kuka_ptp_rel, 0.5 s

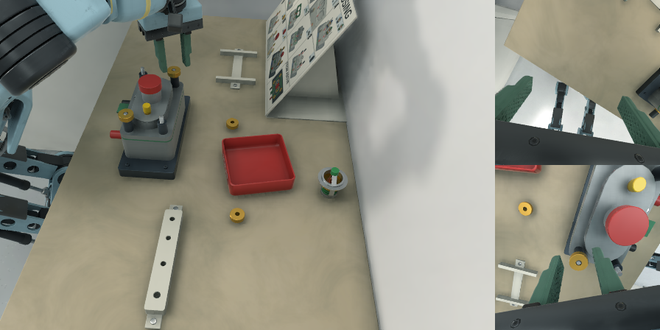R joints 4 141 52 106 131 -86 131, 463 -225 159, 1 -1 -100, -99 -15 -1, 38. L joints 155 20 -79 85 -62 112 -107, 471 82 234, 0 0 -100, 0 -100 0, 110. Torso joints 273. Base. Camera 338 -941 661, 26 61 -75, 94 -33 5

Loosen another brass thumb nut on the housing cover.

R: PTP_REL {A1 -3.06, A2 0.50, A3 1.17, A4 3.32, A5 -2.44, A6 3.45, A7 24.77}
L: PTP_REL {A1 0.13, A2 0.14, A3 0.10, A4 0.07, A5 0.09, A6 0.09, A7 0.01}
SET_torso({t1 -1.0})
